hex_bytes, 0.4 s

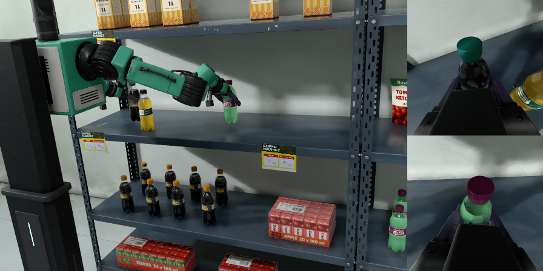R 86 384 1612, 44 65 62, 82 0 -58, 56. L -330 382 1766, 62 53 58, 68 0 -73, 56. Camera 1348, -2 31 95, 100 8 0

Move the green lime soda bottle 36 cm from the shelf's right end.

7A0B2179180080080058B6658F85758008008005C9
